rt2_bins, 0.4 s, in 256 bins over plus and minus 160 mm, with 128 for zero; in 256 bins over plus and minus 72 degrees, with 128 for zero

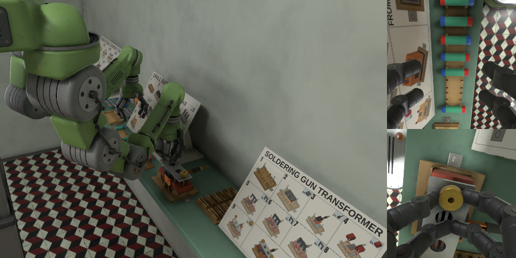R 472 76 102, 0 0 -100, 97 25 0, 18, tips 17 -17 145, 18 17 146, -18 4 141, -18 -5 142. L 442 369 154, 0 0 -100, -100 1 0, 66, tips 18 41 146, 18 -41 146, -18 -41 146, -18 41 147. Base. Camera -46 -850 787, 49 74 -47, 85 -52 6

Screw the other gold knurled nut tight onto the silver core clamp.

0 125 128 128 128 128 107 250 128 128 128 127 129 128 128 128 128 128 128 128 128 128 128 128 128 128 121 128 128 128 128 128 128 128 128 128 128 128 128 128 128 128
